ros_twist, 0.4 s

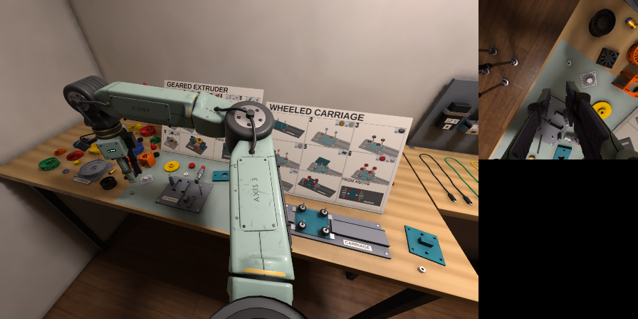R 551 441 113, -1 -1 -100, 86 51 -1, 25. Base. Camera 238 21 521, 73 18 -65, 24 -97 0

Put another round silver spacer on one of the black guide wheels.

twist: {linear: {x: 0.000, y: 0.091, z: -0.134}, angular: {x: -0.01, y: 0.00, z: 0.09}}
gripper: {position: 0.025}
cmd_vel: {linear: {x: 0.000, y: 0.000}, angular: {z: 0.000}}
